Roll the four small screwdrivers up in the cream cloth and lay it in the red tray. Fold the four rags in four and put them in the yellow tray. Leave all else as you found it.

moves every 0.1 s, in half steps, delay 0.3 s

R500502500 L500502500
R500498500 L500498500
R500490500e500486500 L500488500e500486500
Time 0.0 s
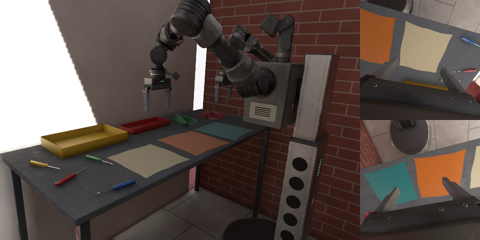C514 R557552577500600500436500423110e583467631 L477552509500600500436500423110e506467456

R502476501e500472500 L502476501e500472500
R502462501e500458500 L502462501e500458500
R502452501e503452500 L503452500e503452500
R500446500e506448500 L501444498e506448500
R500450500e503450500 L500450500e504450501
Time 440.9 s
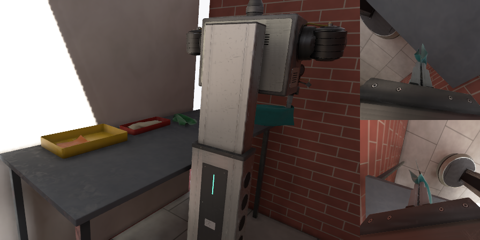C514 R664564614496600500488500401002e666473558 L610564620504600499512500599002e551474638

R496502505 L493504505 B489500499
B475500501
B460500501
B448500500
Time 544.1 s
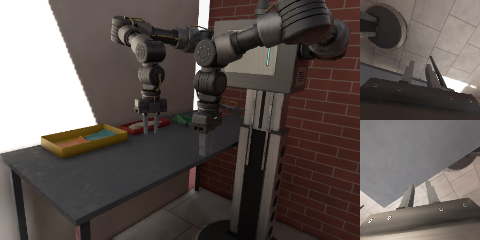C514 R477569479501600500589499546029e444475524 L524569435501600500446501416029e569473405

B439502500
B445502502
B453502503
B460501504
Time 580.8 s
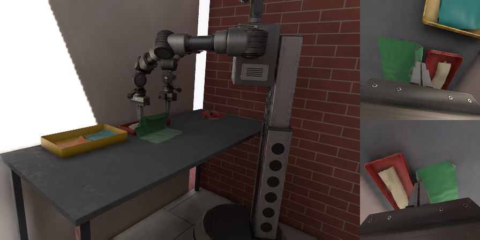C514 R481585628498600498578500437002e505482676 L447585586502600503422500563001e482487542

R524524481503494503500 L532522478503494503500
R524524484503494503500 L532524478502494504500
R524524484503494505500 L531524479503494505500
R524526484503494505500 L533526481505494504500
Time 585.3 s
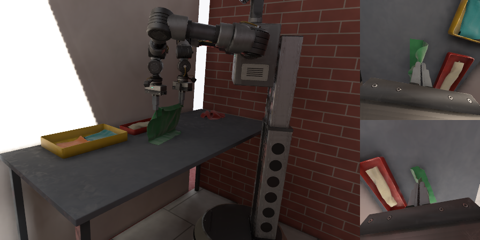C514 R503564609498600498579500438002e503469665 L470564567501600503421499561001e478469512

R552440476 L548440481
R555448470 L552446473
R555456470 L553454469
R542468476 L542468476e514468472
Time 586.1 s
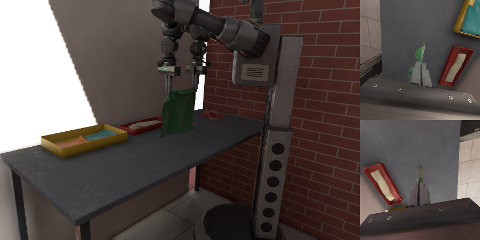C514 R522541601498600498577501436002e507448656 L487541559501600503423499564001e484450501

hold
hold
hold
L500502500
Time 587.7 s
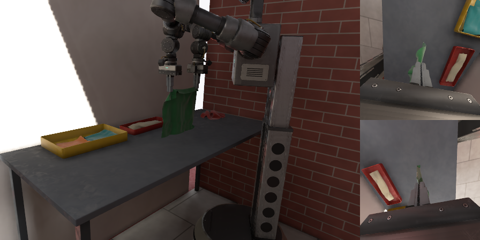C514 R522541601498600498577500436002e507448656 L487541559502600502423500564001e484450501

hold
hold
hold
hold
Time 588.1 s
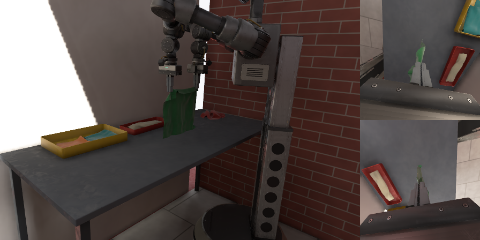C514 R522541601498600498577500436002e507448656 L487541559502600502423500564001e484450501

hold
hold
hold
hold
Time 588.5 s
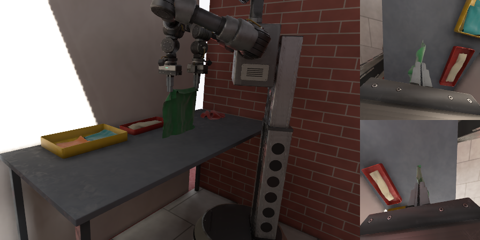C514 R522541601498600498577500436002e507448656 L487541559502600502423500564001e484450501

hold
hold
hold
hold
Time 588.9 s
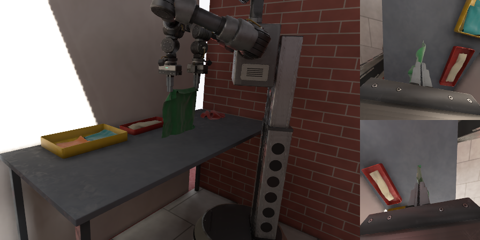C514 R522541601498600498577500436002e507448656 L487541559502600502423500564001e484450501

hold
hold
R489500509 L489498509
R475496520 L476496522
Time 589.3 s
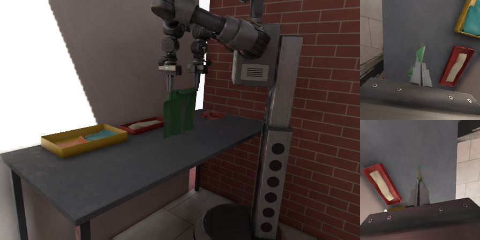C514 R522541601498600498577500436002e507448656 L487541559502600502423500564001e484450501

R459492536 L459492536
R448490545500502500500e516492558 L448490545
R441488550e519490561 L443488548
R443488548e519494558 L443488548
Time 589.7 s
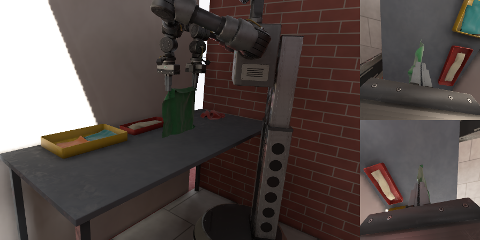C514 R519540603498600498577500436002e507448659 L484540562502600502423500564001e484450502

R443490548e518498555 L441490547501502498500
R441492547e518498550 L443492548
R440494548e517498541 L441496550502500501500
R440498548 L440498551
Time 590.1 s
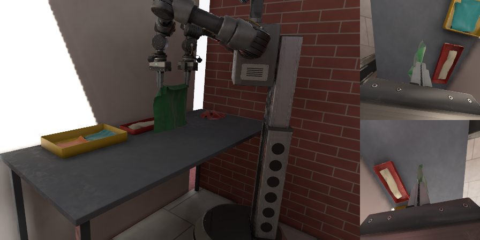C514 R508537613498600497576500436002e510447671 L473537572502600502423500564001e483449511

R441502550 L440502548
R443506548 L441506547
R440510548 L441508547
R442510545 L444510547
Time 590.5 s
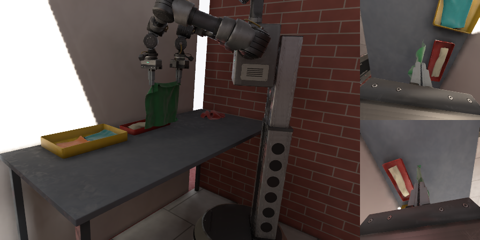C514 R495536623498600498576500436002e514447679 L461536582503600503423500564001e483450524

R457508534 L456508536
R475506520 L473506522
R491504508 L488502508
hold
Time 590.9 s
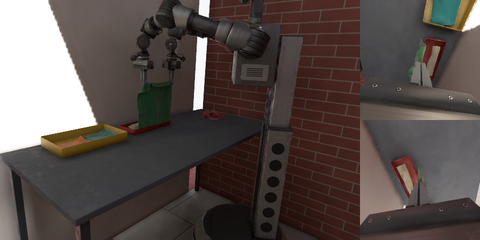C514 R484537633498600498576500435002e515450684 L449537591503600503423500564001e485454539

R501500498
hold
hold
hold
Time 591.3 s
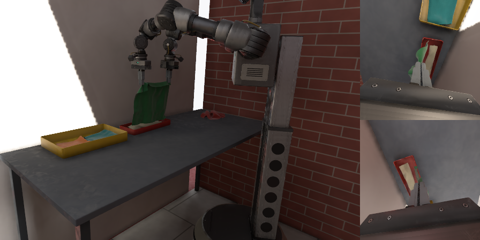C514 R482538635498600498576500436002e515451685 L447537593502600503423500564001e487455545

hold
hold
hold
hold
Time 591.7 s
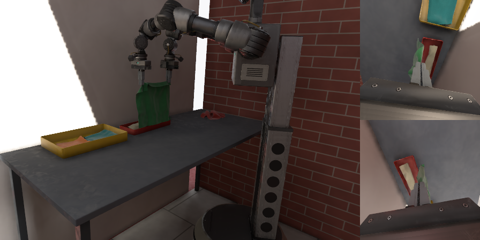C514 R482538635498600498576500435002e515451685 L447538593502600503423500564001e486455545

hold
hold
hold
R504512495 L505512497
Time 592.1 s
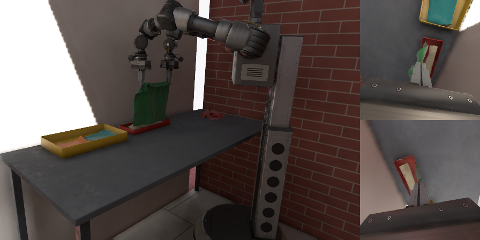C514 R482538635498600498576500435002e515451685 L447538593502600503423500564001e486455545

R509524492 L511524494
R515538486497500500500 L515538489
R520544483e491520498 L520546483498500499500
R527546478 L527546475
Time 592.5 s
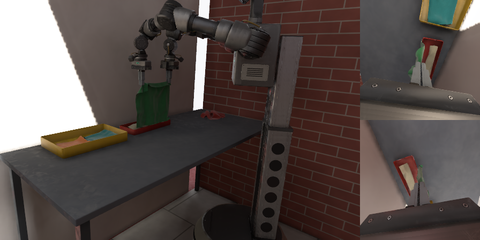C514 R482539634498600498576500435002e515451685 L448539593502600503423500564001e486456545

R535540472500498500500 L535540472
R540532466 L540532469
R541528464 L542528467e490500447
R542528467 L542528467
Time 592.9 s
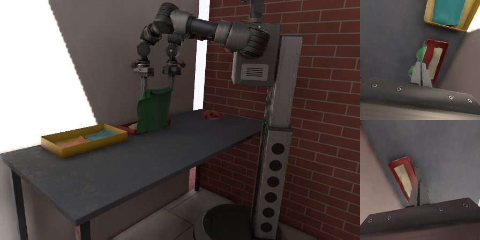C514 R486547631498600497576500435002e513455684 L452547589503600502423501564001e483459539

R540532469 L540530466
R539532470 L540534469
R537536469 L537536469
R537536469 L537536469
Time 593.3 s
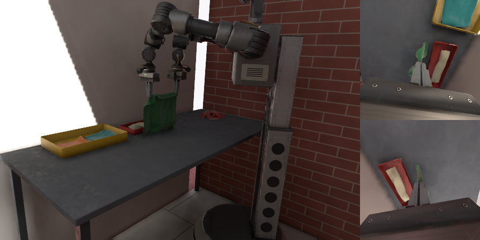C514 R496554623498600497577500436002e509461680 L461553582502600502423500564001e480461527

R536538470 L536536470
R536538470 L536540470
R535540472 L533540473
R533540473e486524464 L533540473
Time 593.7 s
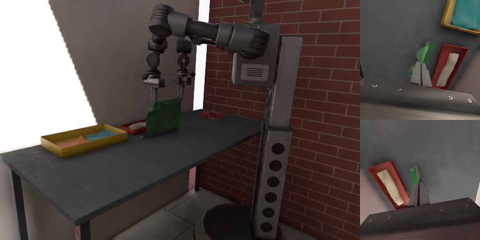C514 R502560617498600497577500436002e507465675 L468560576502600502423500564001e479464521

R533542473502500501500 L532540472502500501500
R532540475 L532542472
R533542473 L533542473502500501500
R532544475500500503500 L532544475502500501500
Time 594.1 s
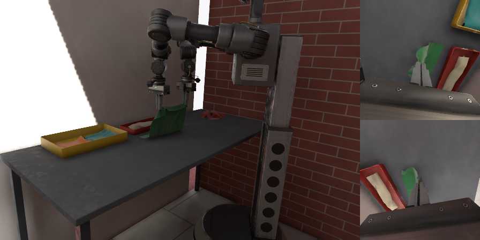C514 R510568611497600497577500436002e503472666 L475568570502600503423500564001e478471514

R531544476 L531544476502500501500e498524477
R529544475502500504500 L529546475503500503500
R529544475503500503500 L531544476
R529546475503500503500 L531544474503500503500
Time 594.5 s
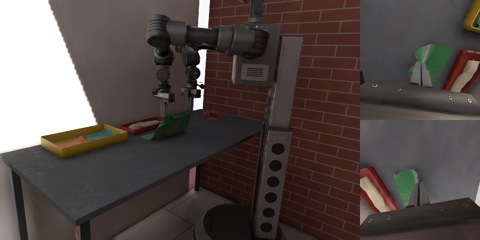C514 R516577606496600498577502436002e501481658 L482577565501600504423498564001e478477510

R529544475503500503500 L531544474503500503500
R529544475502500504500 L531546476502500504500
R531546476502500504500 L530546478502500504500
R530546478503500503500 L530546478503500503500
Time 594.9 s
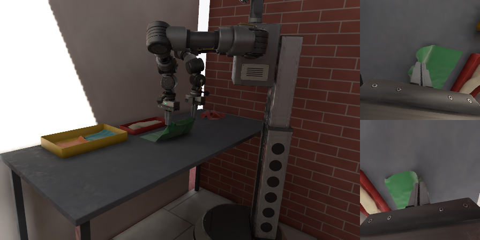C514 R521585601494600500577504436002e500487650 L487584560499600506423496564001e478482506

R530546478503500503500 L528546477503500503500
R528546477502500504500 L528546477502500504500e506536481
R527546478502500504500 L528546477502500504500e506534481
R525550480503500503500 L525550480503500503500e510540482
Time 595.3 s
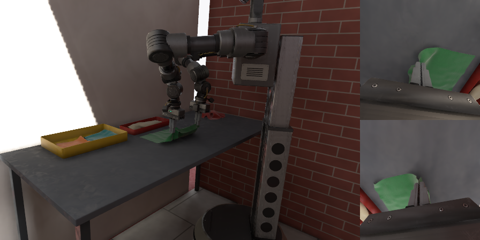C514 R527593597492600502577507436002e500496640 L493593556497600507423493564001e478490502

R523550483 L521550481e511542481
R516538487 L515540486502500501500e508528488
R509524492 L509526492e505518494
R504512498
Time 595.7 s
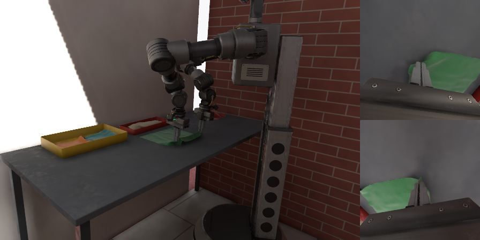C514 R532603592490599503576510436002e503506631 L498603551495599509424491564001e480498498

hold
hold
hold
L500498506498500499500
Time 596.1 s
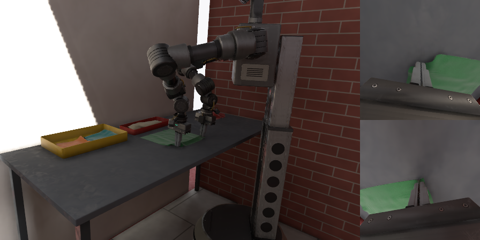C514 R534607591490599503577510436002e505511628 L499607549495599509424490564001e481503497

L501494511
L500490521497500497500
L500490524495498496500
L501492530494498495500
L499496531497500495500
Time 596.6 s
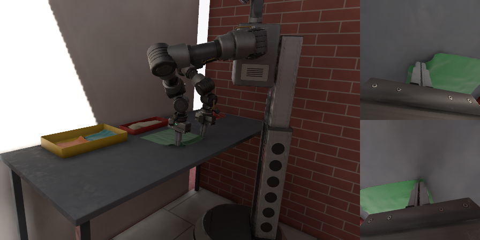C514 R534607591490599503577510436002e505511628 L500606550495599509424491564001e481502498

L501498533497500495500
L502500531495500496500
L501502533495500496500
L501502533
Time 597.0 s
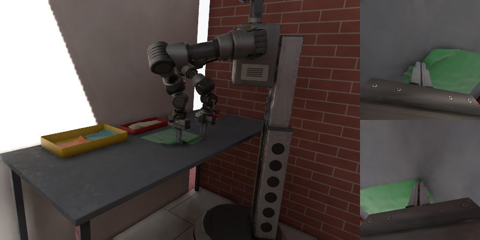C514 R534607591490599503577510436002e505511629 L500604556498600506423495564001e480501506

L499504531498500499500
L501506533498500499500
L501508533
L501510530
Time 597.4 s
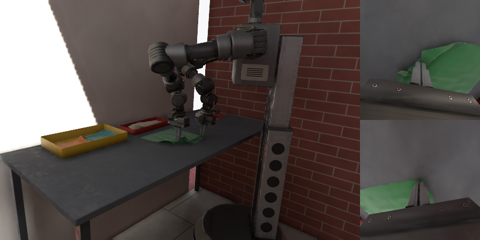C514 R534607591490599503577510436002e505511628 L500604562501600503423499564001e479501513

L499508523
L498506514
hold
L502504501
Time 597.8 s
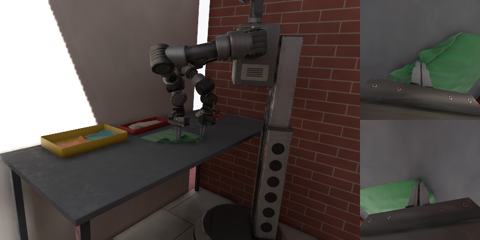C514 R534607591490599503577510436002e505511629 L500605569502600502423500564001e480502520

hold
hold
hold
hold
L500500500500500500510
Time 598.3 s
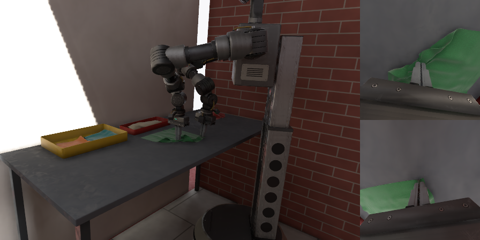C514 R534607591490599503577510436002e505511629 L500606571502600502423500564001e480503522

L500500500501500498509
L500498500
L500498500500500500511
L500494503500500500500
L500488506500500500512e496480507
L502480510e495474509
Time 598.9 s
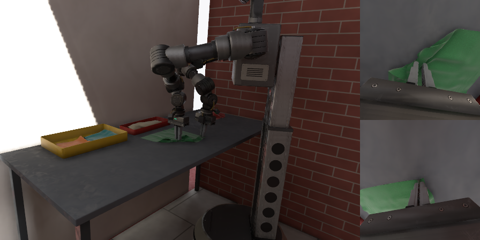C514 R534607591490599503577510436002e505511629 L500605571502600503423500564010e480503521

L504474511500500500503
L505470512
L502468513
L502468513
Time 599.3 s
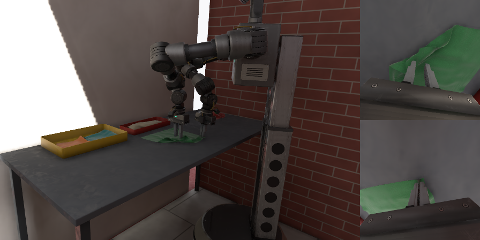C514 R534607591490599503577510436002e505511629 L500602572502600503423500564025e479500522

L502470510500500500503
L502478507
L500486506
hold
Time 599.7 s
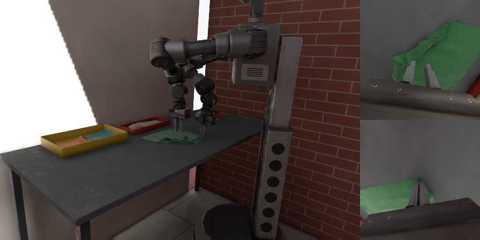C514 R534607591490599503577510436002e505511629 L501595574502600503423500564028e479495524

L502500501
hold
hold
hold
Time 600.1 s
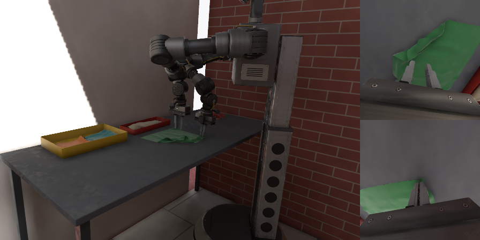C514 R534607591490599503577510436002e505511629 L501593575502600503423500564028e479493525

R500502500500500500510 L497502500
L494502500
R500500500 L492502501
R501498498500500500513 L490502499498502499500
R503496497498500499500 L483500498
R503490497497500497506 L473500498
R500474500495500493500e489472519 L454500498
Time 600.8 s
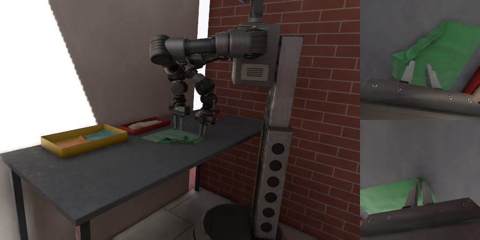C514 R534607591490599503577510436012e505511629 L500593575502600503423500564028e479493525

R492456506494500492500e481452534 L438500499
R476448519494500492500 L428500498
R460454534495500493500 L431502501
R448470545 L438504502
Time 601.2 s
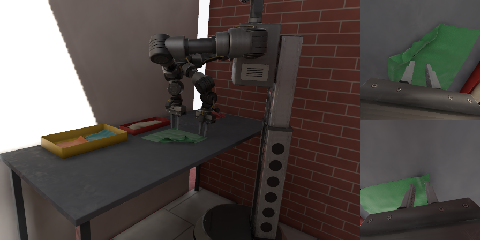C514 R535604590492600502577507436025e504508630 L495592575503600502424501565028e478492523

R437482551497500497503 L444506504
R436494553498500499500 L448506502
R432496555 L451506502e501492511
R435500555 L452506504
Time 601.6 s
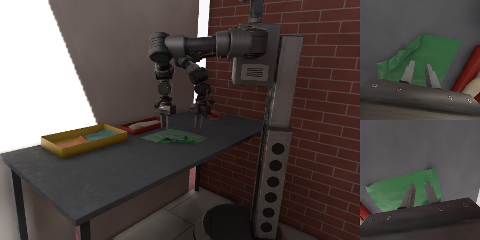C514 R526594598497600498577501436025e501497648 L479592575503600502424501564028e478490522

R432500555 L452506504
R435502555 L452508504
R434504552e511484549 L451510502
R435516547e510492540 L448522502
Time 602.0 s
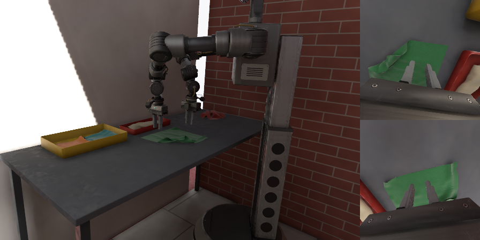C514 R514593607497600497577500436028e502494660 L471593576503600502424501565028e478490524

R440526538e508500525 L452530504
R458528527e507512517 L465532504
R477522514e503512505 L477526502
R493514502e500506497 L492516501
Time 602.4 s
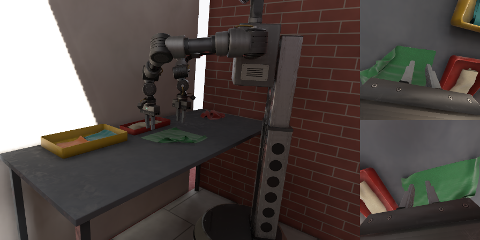C514 R501594618497600497577500436028e504492671 L460595576503600502424501564028e479492528

R498506499e500500500
hold
hold
hold
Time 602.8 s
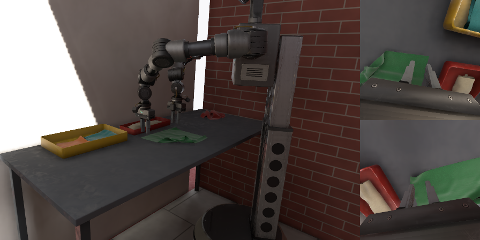C514 R495598622498600497577500436028e505494673 L455600577503600502424501565028e480496532

R500508503 L500508500
R500516503501500498500 L500514500499498502500
R499526504 L501522498497498503500
R498532506503500497500 L503526500497498503500
